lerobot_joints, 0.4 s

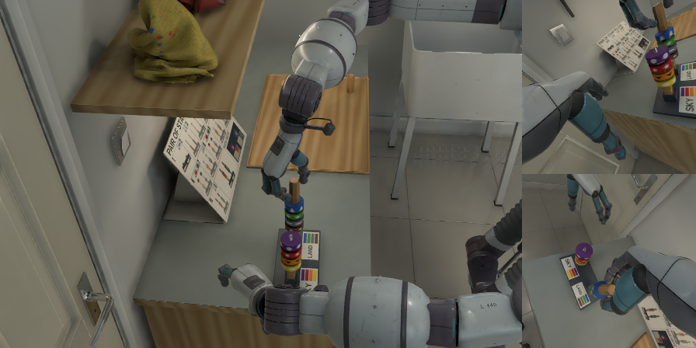R joints 106 9 -96 83 80 -71 39, 686 193 243, -27 -22 -94, 75 56 -35, 37, tips 21 29 153, 34 87 154, 8 86 154. L joints 64 64 -55 74 119 -48 -61, 765 486 146, 18 -18 -97, -67 70 -25, 119, tips 22 14 152, 30 -130 154, 6 -130 154. Torso joints 527. Base. Camera 601 1229 1225, 12 -73 -67, -99 -12 -4
{"right_j1.pos": 105.9, "right_j2.pos": 9.2, "right_j3.pos": -96.0, "right_j4.pos": 82.9, "right_j5.pos": 80.1, "right_j6.pos": -71.2, "right_j7.pos": 38.7, "right_grip.pos": 31, "right_thumb_x.pos": 21.0, "right_thumb_y.pos": 29.5, "right_thumb_z.pos": 153.3, "right_index_x.pos": 33.8, "right_index_y.pos": 87.0, "right_index_z.pos": 154.2, "right_middle_x.pos": 8.5, "right_middle_y.pos": 86.4, "right_middle_z.pos": 154.4, "left_j1.pos": 64.5, "left_j2.pos": 64.1, "left_j3.pos": -54.9, "left_j4.pos": 73.9, "left_j5.pos": 118.5, "left_j6.pos": -48.0, "left_j7.pos": -61.1, "left_grip.pos": 100, "left_thumb_x.pos": 21.6, "left_thumb_y.pos": 13.6, "left_thumb_z.pos": 151.9, "left_index_x.pos": 29.9, "left_index_y.pos": -129.6, "left_index_z.pos": 153.6, "left_middle_x.pos": 5.8, "left_middle_y.pos": -130.2, "left_middle_z.pos": 154.5, "t1.pos": 527.4, "forward.pos": 0.0, "left.pos": 0.0, "turn_left.pos": 0.0}

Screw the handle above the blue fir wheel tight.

{"right_j1.pos": 102.9, "right_j2.pos": 7.9, "right_j3.pos": -92.1, "right_j4.pos": 77.5, "right_j5.pos": 91.9, "right_j6.pos": -70.7, "right_j7.pos": -13.8, "right_grip.pos": 31, "right_thumb_x.pos": 20.8, "right_thumb_y.pos": 29.4, "right_thumb_z.pos": 153.3, "right_index_x.pos": 33.8, "right_index_y.pos": 86.8, "right_index_z.pos": 154.1, "right_middle_x.pos": 8.5, "right_middle_y.pos": 86.3, "right_middle_z.pos": 154.5, "left_j1.pos": 64.4, "left_j2.pos": 64.1, "left_j3.pos": -55.0, "left_j4.pos": 73.9, "left_j5.pos": 118.6, "left_j6.pos": -48.1, "left_j7.pos": -61.1, "left_grip.pos": 100, "left_thumb_x.pos": 21.6, "left_thumb_y.pos": 13.6, "left_thumb_z.pos": 151.9, "left_index_x.pos": 29.9, "left_index_y.pos": -129.6, "left_index_z.pos": 153.6, "left_middle_x.pos": 5.8, "left_middle_y.pos": -130.1, "left_middle_z.pos": 154.5, "t1.pos": 527.4, "forward.pos": -0.1, "left.pos": 0.1, "turn_left.pos": 0.0}
